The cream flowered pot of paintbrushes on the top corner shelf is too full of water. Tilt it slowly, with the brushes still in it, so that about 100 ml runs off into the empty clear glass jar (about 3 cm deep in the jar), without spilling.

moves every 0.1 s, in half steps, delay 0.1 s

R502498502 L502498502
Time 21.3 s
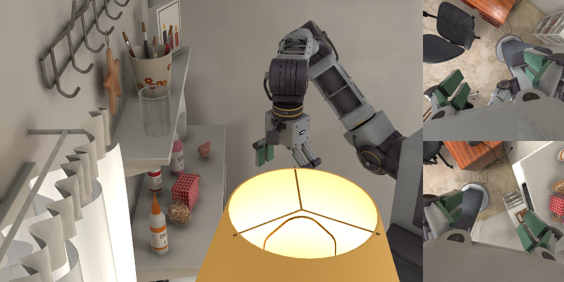C530 R537677511500600499432501573112e561641607 L646643437500600501431500573112e733634453

R498496508500502502500
R493492516498504508500e495508510
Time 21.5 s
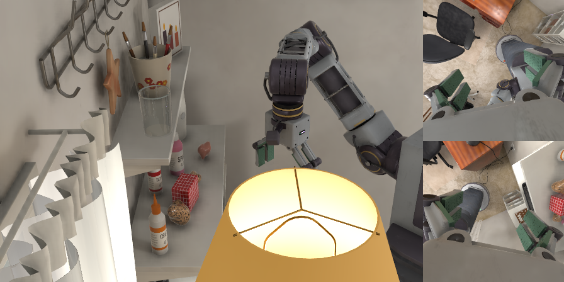C530 R537677511500600499432500573112e561641607 L646643437500600501431500573112e732634453

R482486533497506516500e498514528
R469478554495510524500e507516546
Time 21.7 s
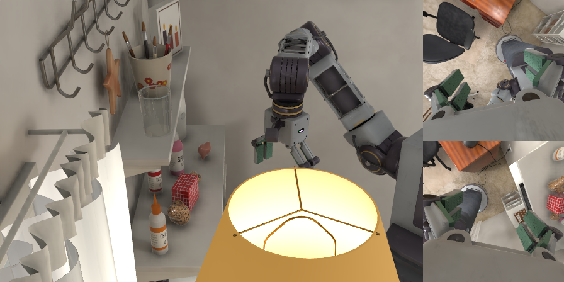C530 R535676514494600498434497575112e561642611 L646643436500600501431500573112e732634453

R462474566494512530500
R460472569494514532500
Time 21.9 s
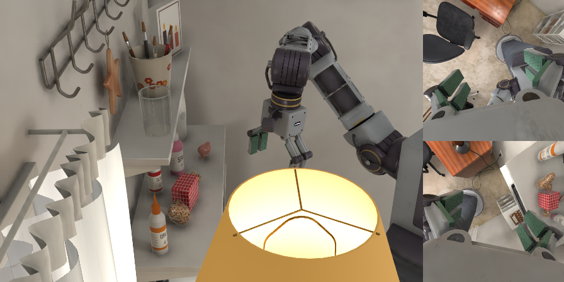C530 R530674521483598496438492578112e563645618 L646643437500600501431500573112e733634453

R458472569494514532500
R458472567492514533500
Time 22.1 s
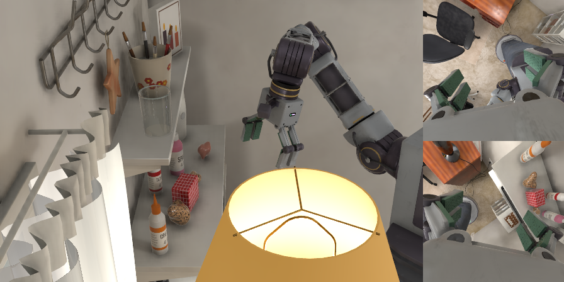C530 R526671529471596495443487581112e564648624 L646643437500600501431500573112e733634453

R458472567492514533500
R458472567492514533500
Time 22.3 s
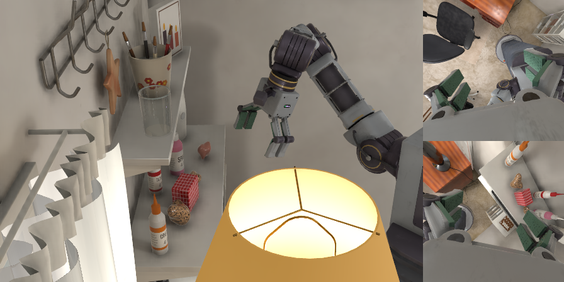C530 R521668536460591493449484585112e566652631 L646643437500600501431500573112e732634453

R458472567490514533500
R460472569488512531500e493562549
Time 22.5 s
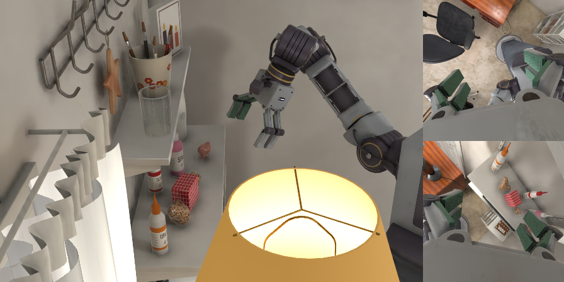C530 R516666543449585491456482588112e566657637 L646643437500600501431500573112e732634453

R460472569488512531500e481574543
R458472569488512533500e478580537
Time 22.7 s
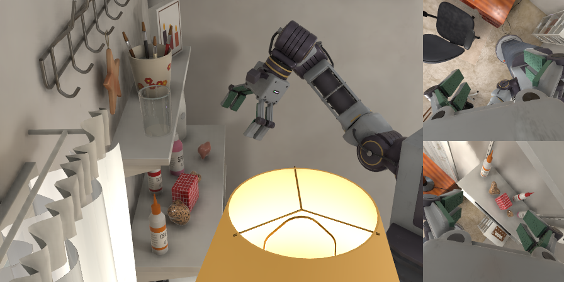C530 R511663550439579489461482591112e564666642 L646643437500600501431500573112e732634453

R458472567488512533500e476584530
R460472565488512531500
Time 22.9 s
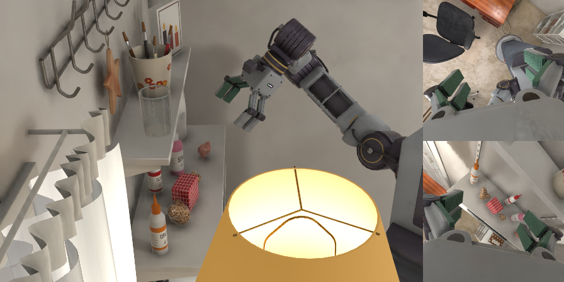C530 R506660558430570488467483593112e561676646 L646643437500600501431500573112e732634453

R466474558490510527500
R473478548491508523500
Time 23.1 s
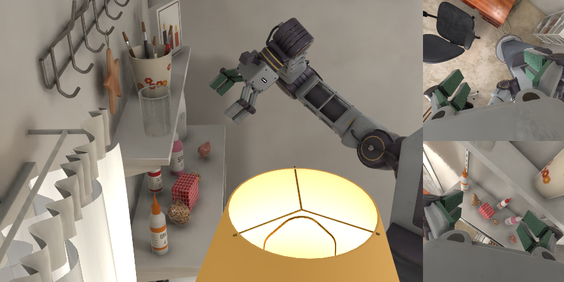C530 R503658563424564488471484594112e559681647 L646643437500600501431500573112e732634453

R479482541491506521500
R480482537491506521500
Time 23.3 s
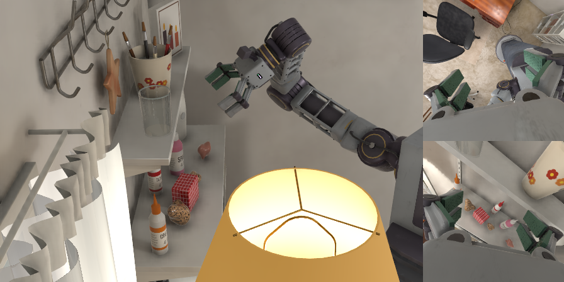C530 R499656569418556487475486596112e552696645 L646643437500600501431500573112e732634453

R478480537491506521500e447582457
R476480540491506519500e463576460
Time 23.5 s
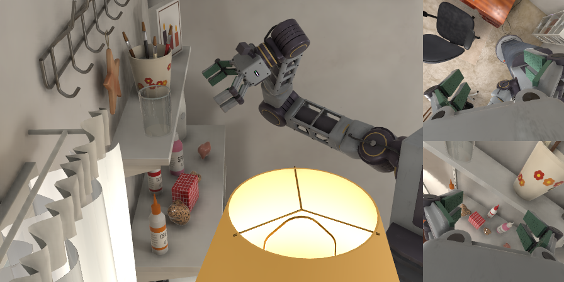C530 R496654573414549486477488597112e546706640 L646643437500600501431500573112e732634453

R477482544491506519500e476570469
R471478554488506525500e484572469
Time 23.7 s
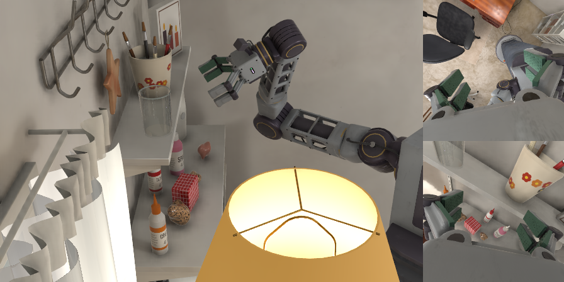C530 R494653576412544485479490597112e544711637 L645643437500600501431500573112e732634453

R466472562486508529500
R466476560486506527500
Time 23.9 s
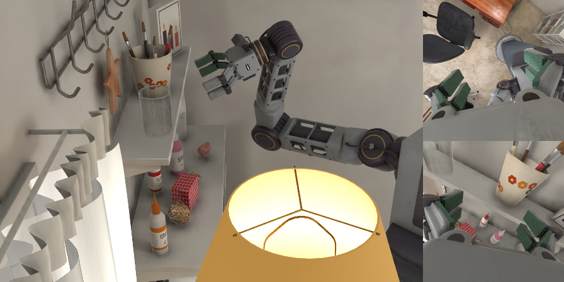C530 R489650584406532485482495598112e541723632 L646643437500600501431500573112e732634453

R471478554488506525500
R480482537491504519500
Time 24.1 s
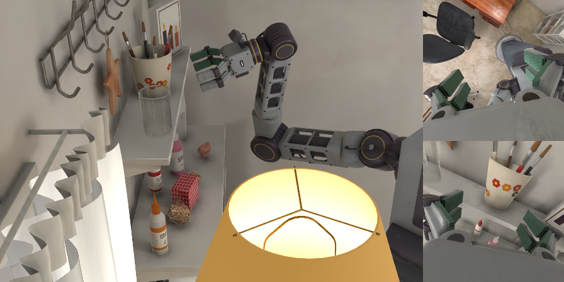C530 R485648590404523485484498599112e540730628 L646643437500600501431500573112e732634453

R489488523495504512500
R499492510
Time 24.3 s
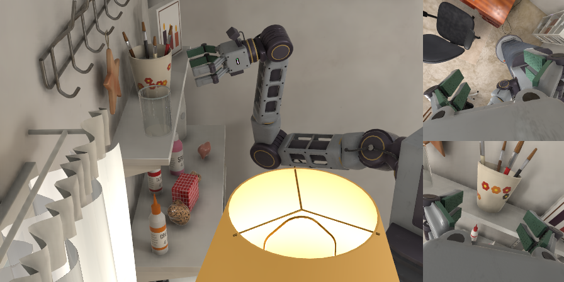C530 R483647592403518485485500599112e540732627 L645643437500600501431500573112e732634453

R504494504
hold
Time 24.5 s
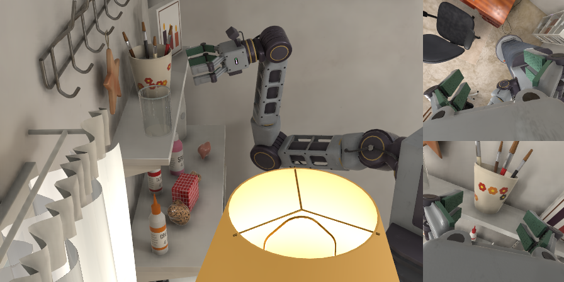C530 R483646593403518486486500599112e540733627 L646643437500600501431500573112e732634453

hold
hold
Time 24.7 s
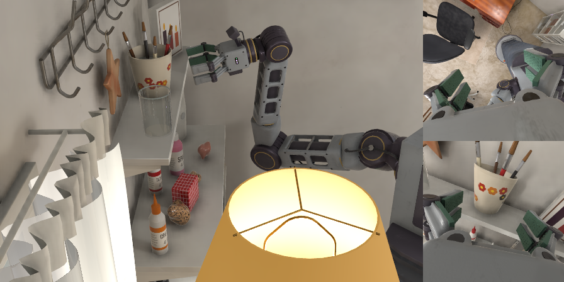C530 R483646593403518486486500599112e540733627 L646643437500600501431500573112e732634453

hold
R504496498
R508492498
